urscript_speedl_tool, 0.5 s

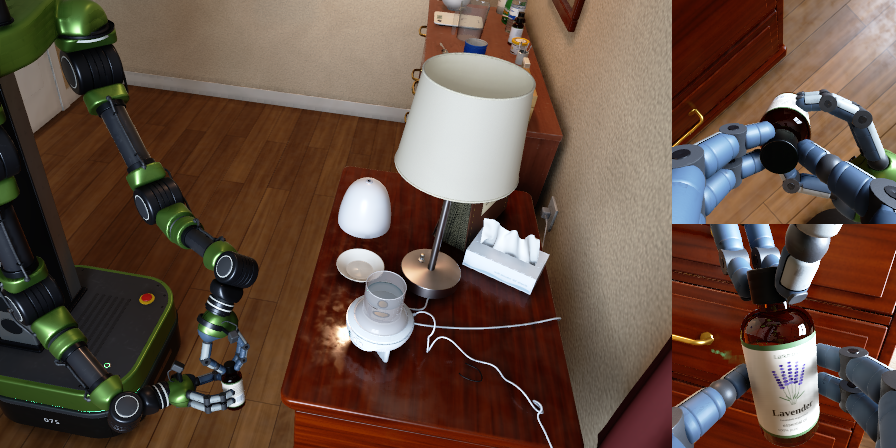R -173 1124 761, 100 -9 2, -1 -29 -96, 40, tips 0 -29 145, 12 28 146, -12 28 146. L -176 1059 779, 20 94 -27, -83 2 -56, 16, tips 0 16 143, 12 -15 145, -12 -18 146. Camera 1596, 4 62 78, 100 -7 0

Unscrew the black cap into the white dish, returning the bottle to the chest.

speedl(in_tool([0.000, 0.000, 0.000, 0.00, 0.00, 0.00]), a=5) # right
rq_move(204) # right
set_thumb([0.000, 0.000, 0.000]) # right
set_index([0.000, 0.000, 0.000]) # right
set_middle([0.000, 0.000, 0.000]) # right
speedl(in_tool([0.000, 0.000, -0.003, 0.00, 0.00, -1.94]), a=5) # left
rq_move(253) # left
set_thumb([0.000, 0.000, 0.000]) # left
set_index([0.000, 0.000, 0.000]) # left
set_middle([0.000, 0.000, 0.000]) # left
